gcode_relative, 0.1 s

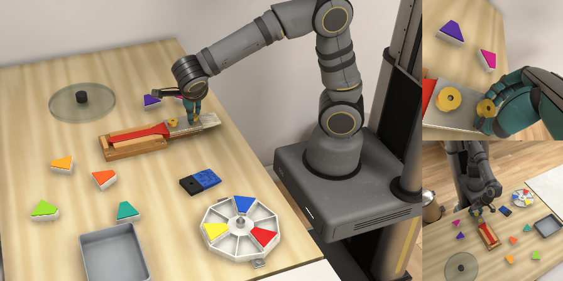R 381 -152 48, 0 0 -100, -45 -89 0, 29, tips 13 19 104, 19 62 105, 3 60 104. Base. Camera 716 878 843, -27 -73 -63, -94 35 0

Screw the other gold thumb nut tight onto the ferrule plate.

G91 G1 X0.0 Y0.4 Z-0.3 A-0.1 B0.0 C11.0 S36.0
M100 (index) -0.9 -0.6 0.1
M100 (middle) 0.0 0.5 1.0
